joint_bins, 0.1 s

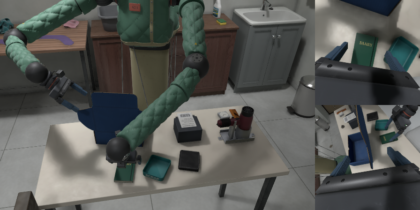R joints 49 56 -54 106 -71 64 -55, 732 -213 261, -1 77 -64, 100 0 -2, 110. L joints 71 9 -90 47 -82 98 -140, 882 2 61, -50 -1 -87, -3 100 0, 110. Torso joints 810. Base. Camera 1678 204 964, -80 -7 -60, -9 100 0

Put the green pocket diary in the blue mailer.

128 128 128 128 128 128 128 255 126 128 127 127 127 126 128 255 128 128 128 128
